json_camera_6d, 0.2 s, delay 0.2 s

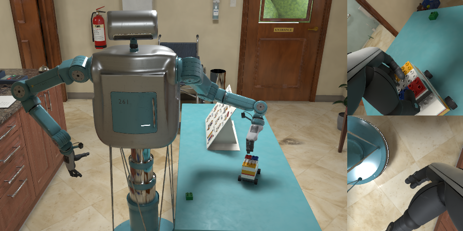R -467 254 1770, 44 22 87, -34 94 -6, 96, tips 15 -12 123, 21 106 124, 4 106 125. L 381 180 1707, 0 92 40, 39 -37 84, 15, tips 18 -26 106, 17 -68 108, 7 -44 73. Base. Camera 1707, 0 -92 -40
{"right": {"position": [-0.467, 0.254, 1.770], "rotation": [0.827, 0.272, -0.492, -0.344, 0.937, -0.059], "gripper": 0.096, "thumb": [0.015, -0.012, 0.123], "index": [0.021, 0.106, 0.124], "middle": [0.004, 0.106, 0.125]}, "left": {"position": [0.381, 0.180, 1.707], "rotation": [-0.919, -0.154, 0.362, 0.393, -0.372, 0.841], "gripper": 0.015, "thumb": [0.018, -0.026, 0.106], "index": [0.017, -0.068, 0.108], "middle": [0.007, -0.044, 0.073]}, "base": [0.000, 0.000, 0.000]}

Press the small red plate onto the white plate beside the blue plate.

{"right": {"position": [-0.467, 0.254, 1.770], "rotation": [0.827, 0.272, -0.492, -0.344, 0.937, -0.059], "gripper": 0.096, "thumb": [0.015, -0.012, 0.123], "index": [0.021, 0.106, 0.124], "middle": [0.004, 0.106, 0.125]}, "left": {"position": [0.404, 0.117, 1.740], "rotation": [-0.917, -0.158, 0.367, 0.400, -0.369, 0.839], "gripper": 0.039, "thumb": [0.014, -0.010, 0.115], "index": [0.015, -0.084, 0.117], "middle": [0.007, -0.044, 0.074]}, "base": [0.000, 0.000, 0.000]}
